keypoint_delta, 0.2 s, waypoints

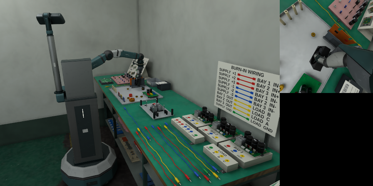R -9 594 2148, 17 80 -58, -22 60 77, 0, tips 58 48 113, 20 46 119, 6 35 74. Base. Camera 1527, -1 33 94, 100 3 0

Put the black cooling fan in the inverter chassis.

R496465497499498498498498497t492500503i500496497m500500500 B500500500
